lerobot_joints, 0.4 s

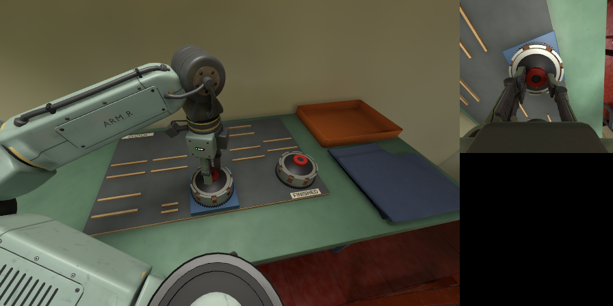R joints -68 106 58 132 -124 -101 39, 520 -17 959, 0 0 -100, -94 35 0, 38. Torso joints 581. Base. Camera 236 -15 1312, 69 -13 -71, -18 -98 0
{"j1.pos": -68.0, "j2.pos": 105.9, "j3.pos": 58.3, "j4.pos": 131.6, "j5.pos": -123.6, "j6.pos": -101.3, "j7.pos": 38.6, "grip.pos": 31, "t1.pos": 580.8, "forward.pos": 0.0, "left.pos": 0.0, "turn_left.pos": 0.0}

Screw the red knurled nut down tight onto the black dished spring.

{"j1.pos": -68.0, "j2.pos": 105.8, "j3.pos": 58.3, "j4.pos": 131.6, "j5.pos": -123.5, "j6.pos": -101.4, "j7.pos": 55.6, "grip.pos": 22, "t1.pos": 580.5, "forward.pos": -0.1, "left.pos": 0.0, "turn_left.pos": 0.0}
